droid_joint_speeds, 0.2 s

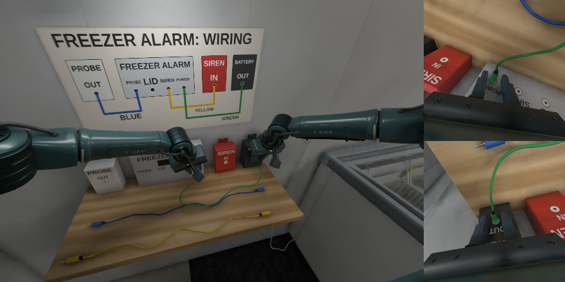R joints 105 52 -123 92 -99 49 -135, 577 -313 68, 41 1 -91, -1 100 1, 28. L joints 96 6 -112 76 -101 51 -98, 573 -59 68, 41 -22 -89, -1 97 -25, 28. Torso joints 398. Base. Camera 116 -20 496, 81 -19 -56, -22 -97 0

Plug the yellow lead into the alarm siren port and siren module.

[0.29, 0.22, 0.01, 0.45, -0.12, 0.32, 0.36, 0.75, 0.28, 0.18, 0.04, 0.51, -0.03, 0.23, 0.43, 0.75, 0.000, 0.000, 0.000, 0.00]
